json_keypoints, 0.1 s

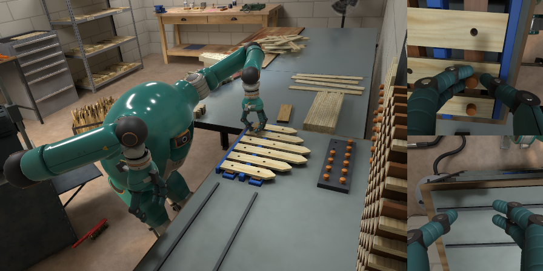R 332 -412 145, 0 0 -100, -4 100 0, 48, tips 0 -33 145, 12 32 147, -12 32 146. L 375 217 65, 6 0 -100, -100 -2 -6, 13, tips 0 15 145, 12 -11 145, -12 -20 147. Base. Camera 786 -820 691, -47 73 -50, 86 50 -9
{"right": {"points": [332.3, -411.8, 264.6, 333.8, -445.7, 144.6, 331.1, -377.9, 144.6], "thumb": [0.0, -33.2, 145.4], "index": [11.5, 31.7, 146.5], "middle": [-11.5, 31.8, 146.5]}, "left": {"points": [367.4, 217.6, 184.4, 358.3, 216.9, 63.6, 391.5, 217.8, 65.7], "thumb": [0.0, 15.1, 144.9], "index": [11.5, -10.6, 145.5], "middle": [-11.5, -19.9, 146.9]}, "base": [0.0, 0.0, 0.000]}

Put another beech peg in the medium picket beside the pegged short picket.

{"right": {"points": [332.3, -411.8, 264.6, 333.8, -445.7, 144.6, 331.2, -378.0, 144.6], "thumb": [0.0, -33.0, 145.4], "index": [11.5, 31.0, 146.5], "middle": [-11.5, 31.7, 146.5]}, "left": {"points": [367.5, 217.8, 184.7, 352.3, 217.0, 63.5, 397.7, 218.1, 66.3], "thumb": [0.0, 20.2, 144.9], "index": [11.5, -22.5, 146.5], "middle": [-11.5, -22.3, 146.9]}, "base": [0.0, 0.1, 0.000]}
